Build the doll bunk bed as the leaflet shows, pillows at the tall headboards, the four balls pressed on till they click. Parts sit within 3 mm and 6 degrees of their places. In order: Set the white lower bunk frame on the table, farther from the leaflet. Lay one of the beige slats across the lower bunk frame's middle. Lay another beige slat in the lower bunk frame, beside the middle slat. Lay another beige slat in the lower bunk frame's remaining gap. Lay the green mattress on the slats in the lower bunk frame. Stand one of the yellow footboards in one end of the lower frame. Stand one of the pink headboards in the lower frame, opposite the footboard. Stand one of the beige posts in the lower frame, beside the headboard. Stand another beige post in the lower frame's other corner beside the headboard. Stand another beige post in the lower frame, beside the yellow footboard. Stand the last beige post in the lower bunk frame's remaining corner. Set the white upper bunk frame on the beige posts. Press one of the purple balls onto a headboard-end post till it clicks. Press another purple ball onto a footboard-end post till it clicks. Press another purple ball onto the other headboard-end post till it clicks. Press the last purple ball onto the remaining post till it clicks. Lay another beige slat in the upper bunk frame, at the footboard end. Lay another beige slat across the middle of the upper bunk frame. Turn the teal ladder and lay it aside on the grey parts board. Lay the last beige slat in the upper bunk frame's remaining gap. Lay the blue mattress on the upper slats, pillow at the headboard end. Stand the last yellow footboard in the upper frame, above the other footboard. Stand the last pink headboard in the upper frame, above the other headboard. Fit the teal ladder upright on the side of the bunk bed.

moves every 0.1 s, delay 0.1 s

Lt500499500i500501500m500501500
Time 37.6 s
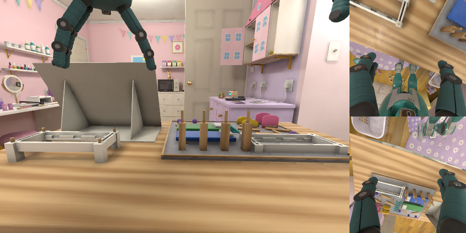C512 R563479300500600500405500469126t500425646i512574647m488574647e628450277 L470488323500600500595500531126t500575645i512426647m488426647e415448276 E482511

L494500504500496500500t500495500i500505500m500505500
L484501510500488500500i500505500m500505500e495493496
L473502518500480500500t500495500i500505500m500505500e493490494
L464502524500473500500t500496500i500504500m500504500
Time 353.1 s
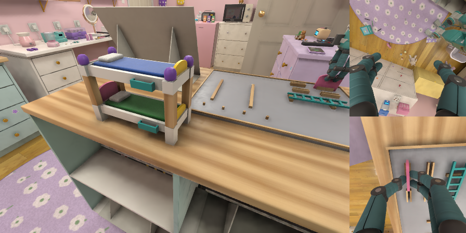C536 R643550382502600498459500409002t500491646i512510647m488510647e604468323 L398490192500600500600500493113t500566645i512436647m488436647e417439121 E454535

Ri500490496
hold
hold
R500491500
R499479500
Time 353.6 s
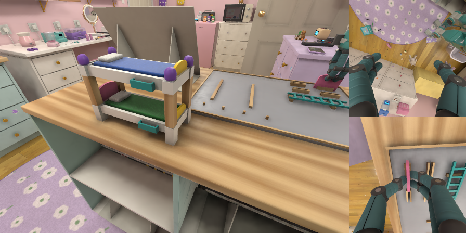C536 R643550382502600498459500409001t500492645i512510646m488509647e604468323 L398490192500600500600500493113t500566645i512436647m488436647e417439121 E454535

R496466499500498500500
R491457497501496499500
R484453496501494499500
R477454494501493500500
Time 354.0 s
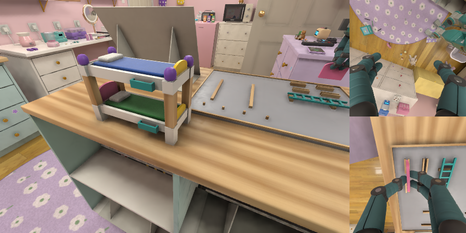C536 R641536382503600499462501408001t500492645i512510646m488509647e606454320 L398490192500600500600500493113t500566645i512436647m488436647e417439121 E454535

R471459493501492500500
R466464493501491499500
R464470493501491499500
R466476493501491499500
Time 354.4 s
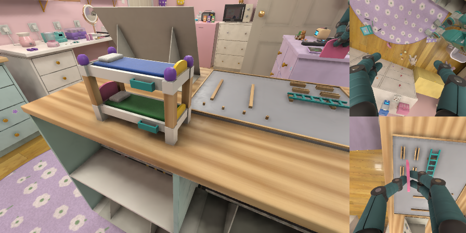C536 R629518380504600502473503404001t500492645i512510646m488509647e614441308 L398490192500600500600500493113t500566645i512436647m488436647e417439121 E454535

R479487495
R493496498
hold
hold
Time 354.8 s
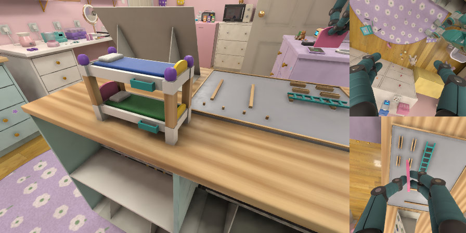C536 R620512378505600504480504402001t500492645i512510646m488509647e617438303 L398490192500600500600500493113t500566645i512436647m488436647e417439121 E454535

hold
R480494496501495500500
R460489492502490499500e506497490
R449487489502488499500
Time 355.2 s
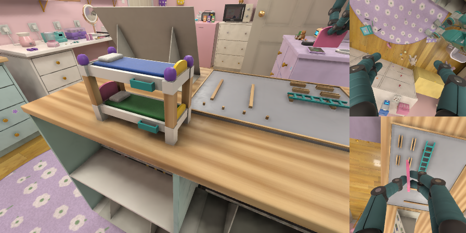C536 R619512378505600503481504402001t500492645i512510646m488509647e617438302 L398490192500600500600500493113t500566645i512436647m488436647e417439121 E454535

R445489489502487499500
R443492488503486499500
R443495488503486500500
R442496488502486500500
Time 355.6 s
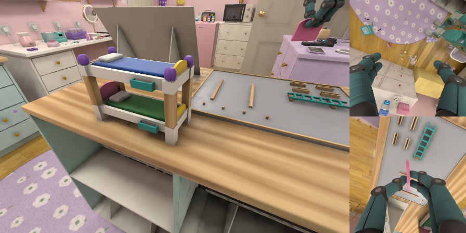C536 R593507373505599509502509400001t500492645i512510646m488509647e618436300 L398490192500600500600500493113t500566645i512436647m488436647e417439121 E454535

R443498489502486500500
R442500489502486501500
R442500489503486501500
R442499488503486500500
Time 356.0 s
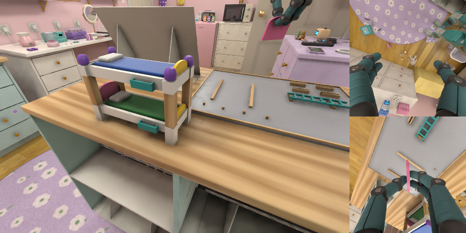C536 R571506369504599513521512403001t500492645i512510646m488509647e615437305 L398490192500600500600500493113t500566645i512436647m488436647e417439121 E454535

R443499488502486500500
R443500489502486501500
R442500489503486501500
R442500489503486501500
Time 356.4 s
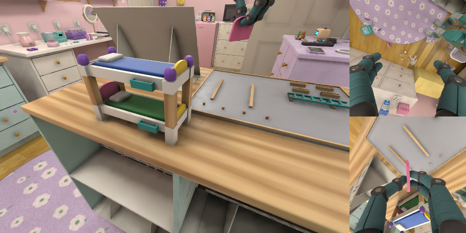C536 R543506364499598518543516411001t500492645i512510646m488509647e607441315 L398490192500600500600500493113t500566645i512436647m488436647e417439121 E454535

R443500488502486501500e468507525
R443500489503486502500
R443499489503486502500
R443501489502486502500
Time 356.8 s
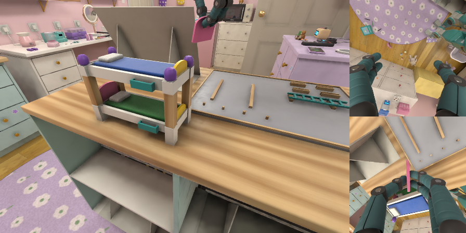C536 R517506360494597521560521423001t500492645i512510646m488509647e593445326 L398490192500600500600500493113t500566645i512436647m488436647e417439121 E454535

R442500489503486502500
R443499489503487502500
R443499489502486502500
R442500489502486502500
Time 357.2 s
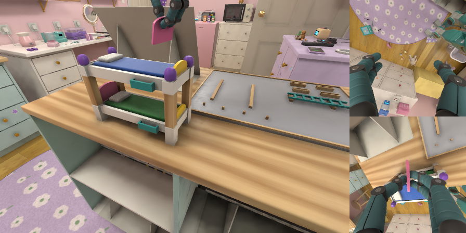C536 R492506355487597523574525437001t500492645i512510646m488509647e574449334 L398490192500600500600500493113t500566645i512436647m488436647e417439121 E454535

R443501489502486502500
R445504490502487503500e455505502
R449507491502488503500
R465514493502491502500
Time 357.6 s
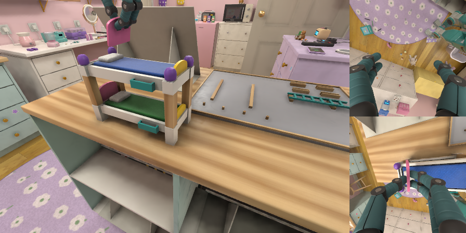C536 R467506350480596521585528454001t500492645i512510646m488509647e554452336 L398490192500600500600500493113t500566645i512436647m488436647e417439121 E454535

R482518497501495501500
R494514499501498501500
hold
hold
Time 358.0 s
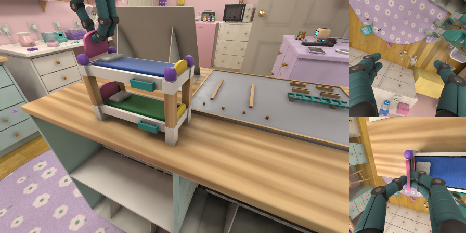C536 R457513348476595521588530463001t500492645i512510646m488509647e545456336 L398490192500600500600500493113t500566645i512436647m488436647e417439121 E454535

hold
R500502501499500498500
R500505501499501496500
R500505501499501496500
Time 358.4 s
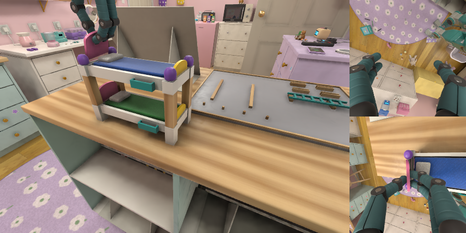C536 R457513349477595521588529463001t500492645i512510646m488509647e545456336 L398490192500600500600500493113t500566645i512436647m488436647e417439121 E454535

R500503500
R501502499
R502501499
R500500501498500496500
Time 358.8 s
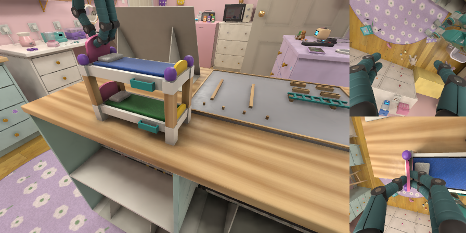C536 R457515348481596520589526462001t500492645i512510646m488509647e543457336 L398490192500600500600500493113t500566645i512436647m488436647e417439121 E454535

R496500502496501491500
R494501502495501489500
R493501502496501490500
R494500502496501492500
